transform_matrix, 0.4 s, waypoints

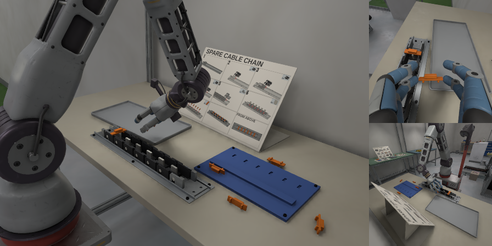R 707 145 931, -5 75 -66, 98 16 10, 51, tips 18 -33 147, 18 34 147, -18 34 147, -18 -34 147. Base. Camera 154 -574 1341, 64 64 -42, 71 -70 3
matrix: -0.177 0.983 -0.051 0.707 0.646 0.155 0.748 0.145 0.743 0.100 -0.662 0.931; gripper: 0.051; thumb: 0.018 -0.033 0.147; index: 0.018 0.034 0.147; middle: -0.018 0.034 0.147; ring: -0.018 -0.034 0.147
base: 0.000 0.000 0.000

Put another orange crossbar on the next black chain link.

matrix: 0.103 0.993 -0.056 0.644 0.389 0.012 0.921 0.171 0.915 -0.116 -0.386 0.922; middle: -0.018 0.030 0.147; ring: -0.018 -0.030 0.146
